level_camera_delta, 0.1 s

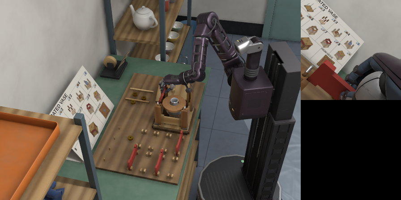R 19 1261 1471, -40 91 11, -88 -42 23, 3, tips 13 31 105, 20 47 106, 4 47 105, -8 36 47, -18 35 42. Base. Camera 1468, -3 67 74, 100 4 0

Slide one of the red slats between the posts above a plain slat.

R502501499500500500497t501513495i498492497m501495497r500500500l500500500 B500500500
